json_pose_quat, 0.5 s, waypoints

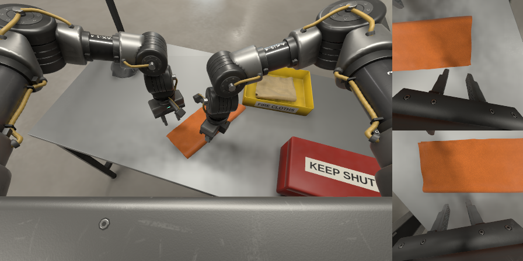R 421 -56 88, 3 5 -100, 83 -56 0, 39. L 485 95 89, -2 -5 -100, -44 90 -4, 41. Base. Head 0 61. Camera 116 1 669, 48 0 -87, 0 -100 0
{"right": {"position": [0.421, -0.056, 0.088], "rotation": [0.014, -0.883, -0.469, -0.023], "gripper": 0.039}, "left": {"position": [0.485, 0.095, 0.089], "rotation": [0.014, 0.224, -0.974, 0.023], "gripper": 0.041}, "base": [0.000, 0.000, 0.000], "head": [0.001, 1.065]}

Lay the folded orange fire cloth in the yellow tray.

{"right": {"position": [0.374, 0.031, 0.045], "rotation": [-0.014, -0.933, -0.359, -0.023]}, "left": {"position": [0.456, 0.104, 0.045], "rotation": [0.006, 0.349, -0.937, 0.025]}}
